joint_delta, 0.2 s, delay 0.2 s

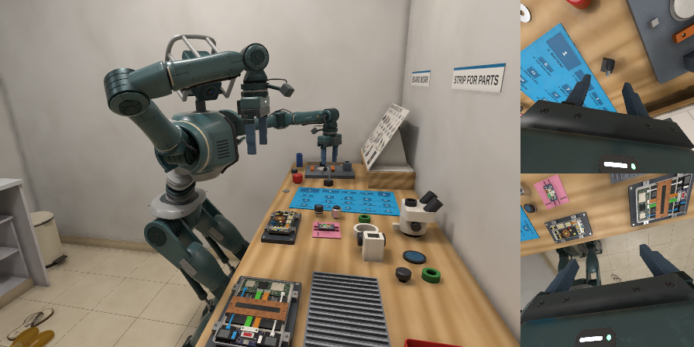R joints -2 125 28 106 -48 100 -150, 337 -343 332, 0 0 -100, 0 -100 0, 110. L joints 91 53 -84 89 -90 97 -7, 505 308 123, 0 0 -100, 68 73 0, 58. Torso joints 265. Base. Camera 530 -1083 484, -24 93 -29, 97 24 -5

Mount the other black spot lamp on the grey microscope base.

L459506488507477455494500 B500500500
